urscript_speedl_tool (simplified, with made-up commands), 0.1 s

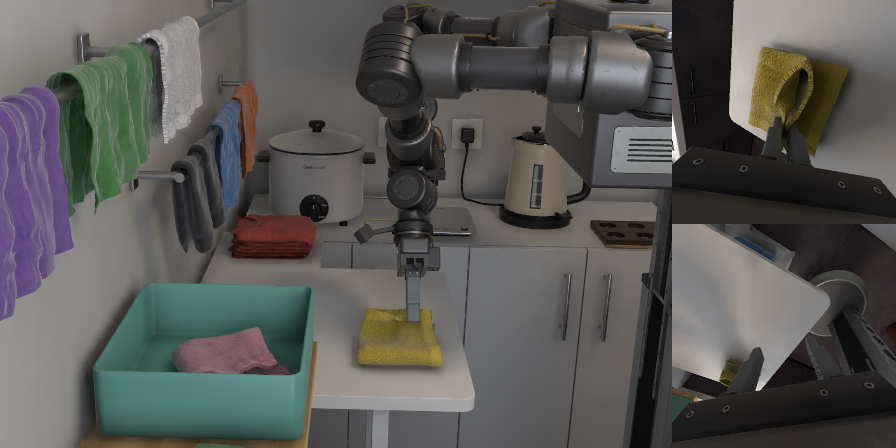R 164 515 1698, 0 95 -31, 78 19 59, 60. L 135 590 1387, 0 86 -50, 2 50 86, 8. Base. Camera 645, 0 30 95, 100 -1 0

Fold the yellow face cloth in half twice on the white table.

right: speedl(in_tool([0.000, 0.000, 0.000, 0.00, 0.00, 0.00]), a=5)
right: rq_move(117)
left: speedl(in_tool([0.003, 0.018, 0.004, 0.16, -0.01, -0.03]), a=5)
left: rq_move(236)
set_base([0.000, 0.000, 0.00])
